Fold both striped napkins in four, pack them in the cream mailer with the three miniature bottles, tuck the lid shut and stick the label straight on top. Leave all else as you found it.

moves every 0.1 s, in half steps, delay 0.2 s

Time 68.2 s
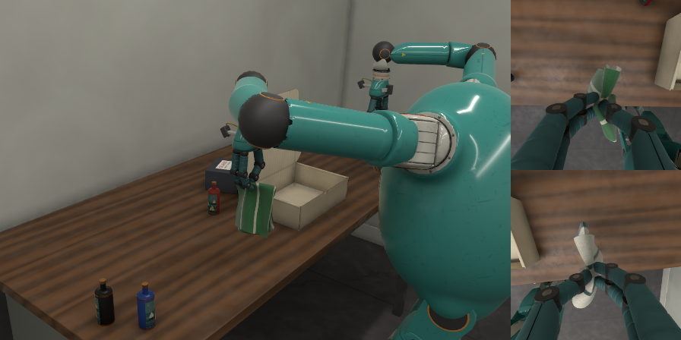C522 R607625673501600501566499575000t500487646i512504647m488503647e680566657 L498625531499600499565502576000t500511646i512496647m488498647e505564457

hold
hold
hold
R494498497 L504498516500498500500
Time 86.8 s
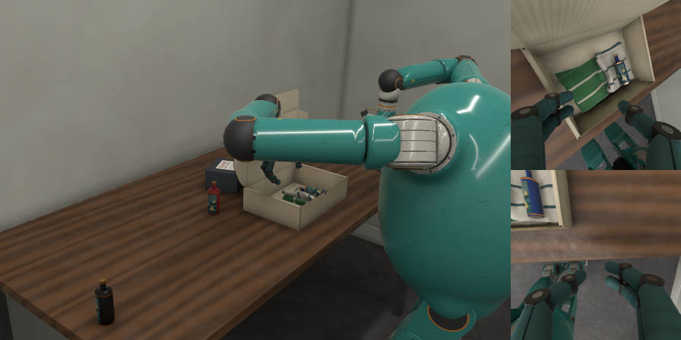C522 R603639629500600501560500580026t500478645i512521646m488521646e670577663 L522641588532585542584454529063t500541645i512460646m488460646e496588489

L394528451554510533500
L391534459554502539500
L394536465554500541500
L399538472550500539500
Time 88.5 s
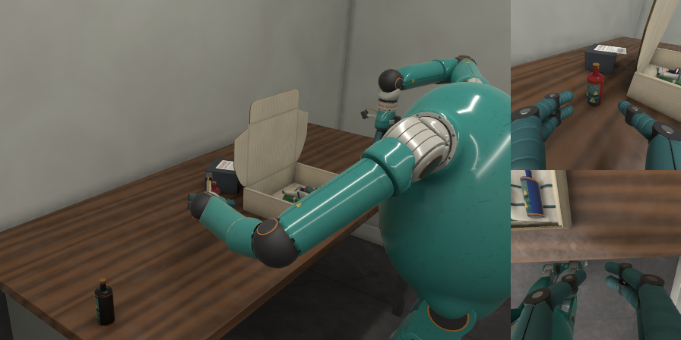C522 R603639629500600501560500580026t500478645i512521646m488521646e670577663 L474660578501538593600500499063t500541645i512460646m488460646e512625462

L500512540t500495500i500505500m500505500
L500514540500498500500t500495500i500505500m500505500
L502514536
L499514532t500490498i500508499m500508499
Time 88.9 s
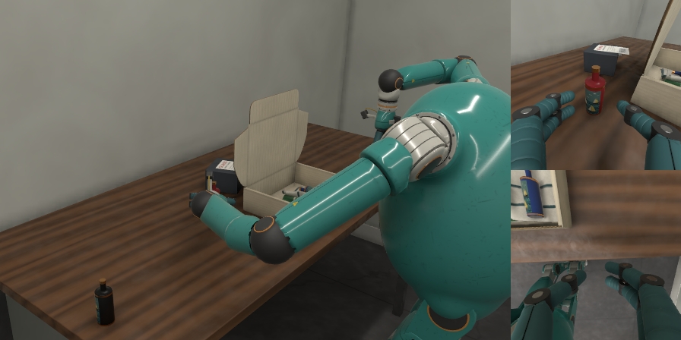C522 R603639629500600501560500580026t500478645i512521646m488521646e670577663 L474663586501537593600500499056t500537645i512464647m488464646e511628469

L500510524500500502500t500496500i500503500m500503500
L502506516t500502500i500499500m500499500
Lt500505501
L498500502
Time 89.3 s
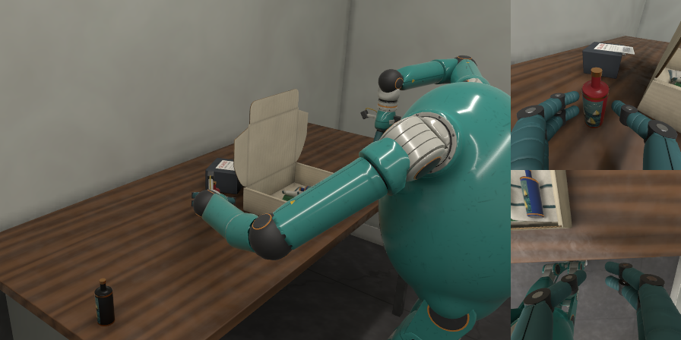C522 R603639629500600501560500580026t500478645i512521646m488521646e670577663 L474665592501537593600500499045t500531645i512469646m488469646e511629475

Lt500496500i500504500m500504500
Lt500488500i500512500m500512500
Lt500488500
Lt500498500i500501500m500501500
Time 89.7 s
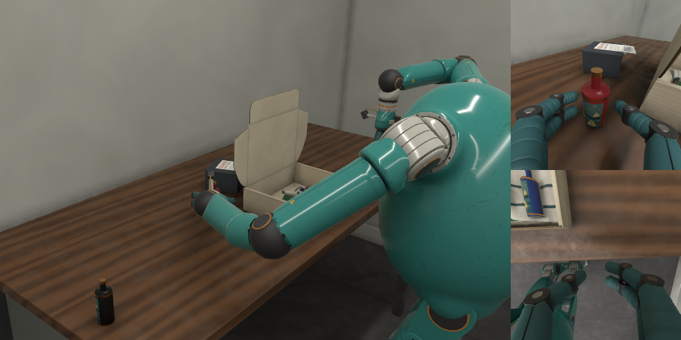C522 R603639629500600501560500580026t500478645i512521646m488521646e670577663 L474665593500537593600500499047t500532645i512469646m488469646e511629475

Lt500493498i500505499m500505499
Lt500485494i500512496m500511496
L500498500t500480492i500516495m500516495
L500490500
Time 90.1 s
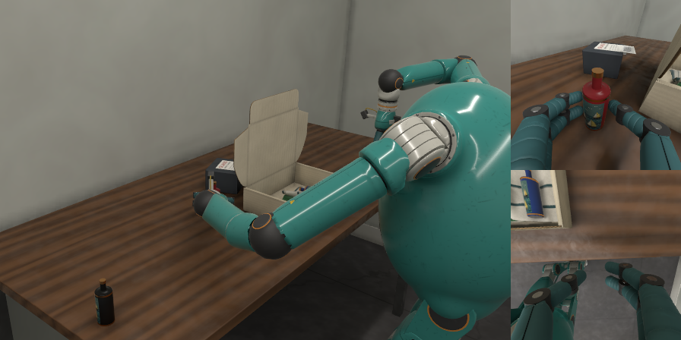C522 R603639629500600501560500580026t500478645i512521646m488521646e670577663 L474665593500537593600500499032t500524645i512475646m488475646e511629475

L500478500t500481493i500516495m500516495
L500464500
L500454498
L500460498e485466489
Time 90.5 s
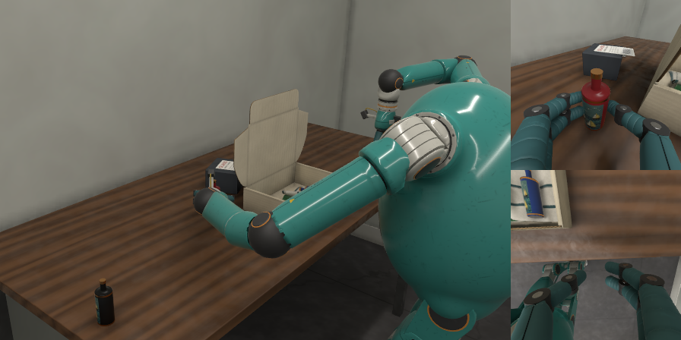C522 R603639629500600501560500580026t500478645i512521646m488521646e670577663 L474662593500537593600500499030t500523644i512476646m488476646e510626474

L500472500
L500486500
hold
hold
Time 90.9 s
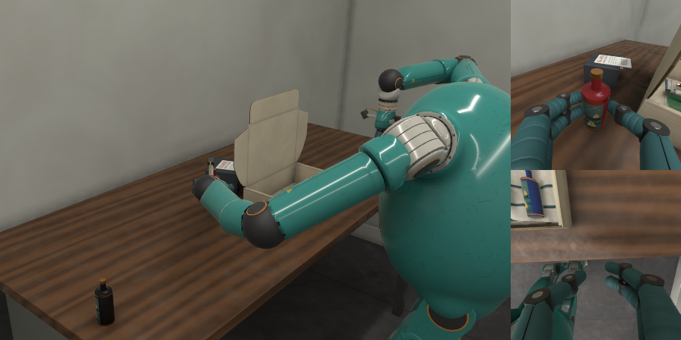C522 R603639629500600501560500580026t500478645i512521646m488521646e670577663 L474654593500537593600500499030t500523644i512476646m488476646e507621472

hold
L500500500
L498498500
L489486495
L480470486498500498500
L487460471487498491500
